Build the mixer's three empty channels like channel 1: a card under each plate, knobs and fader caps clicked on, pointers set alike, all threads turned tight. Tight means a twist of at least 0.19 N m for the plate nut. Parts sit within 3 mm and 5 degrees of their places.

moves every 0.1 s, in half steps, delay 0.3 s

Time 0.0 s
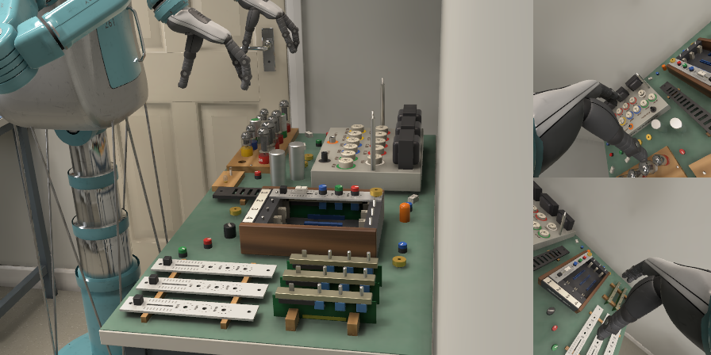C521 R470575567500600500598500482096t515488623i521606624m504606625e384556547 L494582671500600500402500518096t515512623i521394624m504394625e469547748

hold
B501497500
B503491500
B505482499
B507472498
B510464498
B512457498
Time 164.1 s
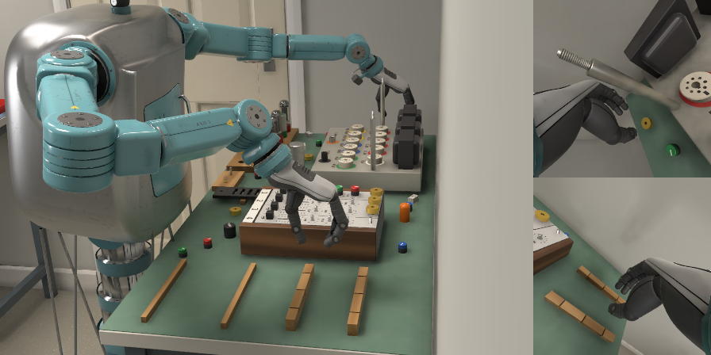C521 R511631516500600500597500477030t515524624i524569626m506569625e433575472 L579646735501597525400500507037t515479624i524427625m506427626e484588717

L500510500
hold
hold
L500510500
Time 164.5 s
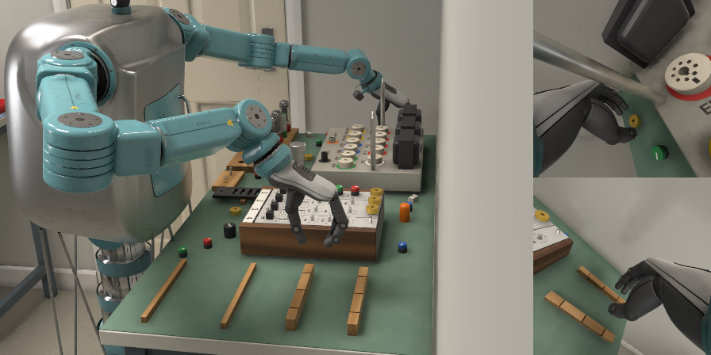C521 R511631516500600500597500477030t515524624i524569626m506569625e433575472 L579654735501597526400500505037t515479624i524427625m506427626e486592715

L501522502502498499500
L501526502
L502522499
L500512500
hold
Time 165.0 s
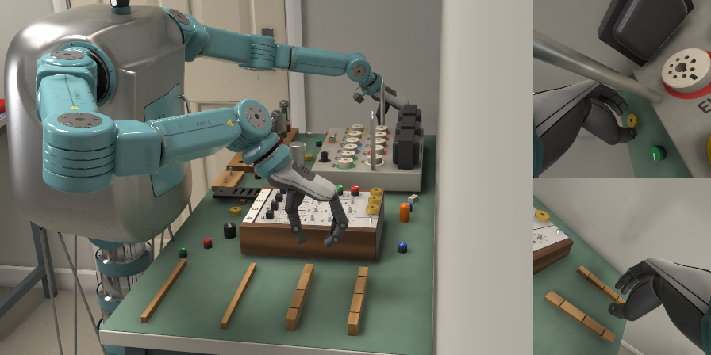C521 R511631516500600500597500477030t515524624i524569626m506569625e433575472 L579657736501597526400500504037t515479624i524427625m506427626e486593714

hold
Lt500495500i500504500m500506500
hold
Lt500495500i500504500m500506499
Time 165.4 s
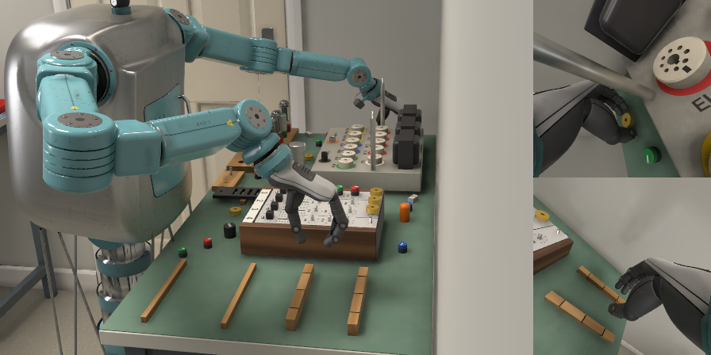C521 R511631516500600500597500477030t515524624i524569626m506569625e433575472 L579660736501596526400500504037t515479624i524427625m506427626e487594712

Lt500496500i500504500m500506499
Lt500496500i500504500m500505500
Li500504500m500504500
Lt500496500i500504500m500504500
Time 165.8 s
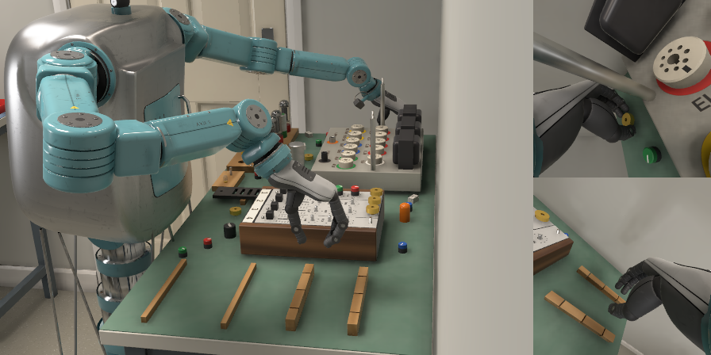C521 R511631516500600500597500477030t515524624i524569626m506569625e433575472 L579660736501596526400500504027t515474624i524431625m506434625e487594712

Lt500501500i500504500m500499500
Li500504500
Lt500498500i500499500m500501500
Lt501491498i500501499m500505499
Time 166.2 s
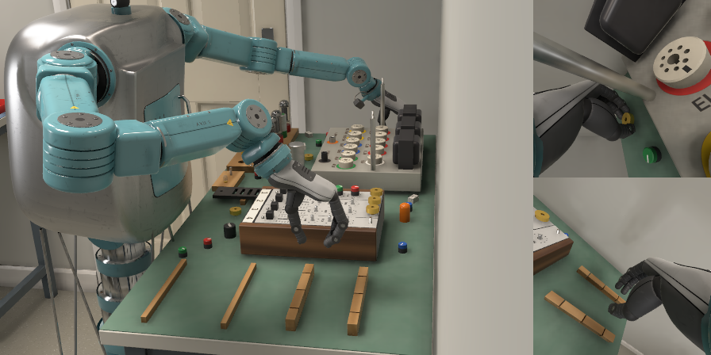C521 R511631516500600500597500477030t515524624i524569626m506569625e433575472 L579659736501596526400500504020t515472625i524436625m506437626e487594712

Lt501485496i499504498m500508497
Lt501483495i499507498m499508497
hold
hold
